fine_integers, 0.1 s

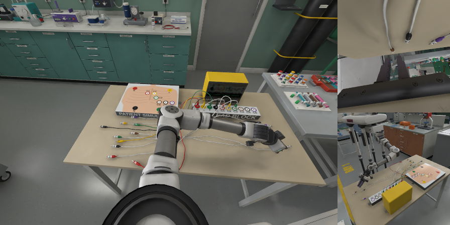R 460 -619 875, -6 -81 -58, 100 -5 -2, 17. Base. Camera 248 -17 1467, 66 -15 -74, -22 -98 0
46044,-61911,87487,16994,16273,-8962,1720,0,0,0

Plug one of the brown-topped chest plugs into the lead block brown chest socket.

45567,-62106,86641,16570,16363,-8869,1720,-4,-2,0
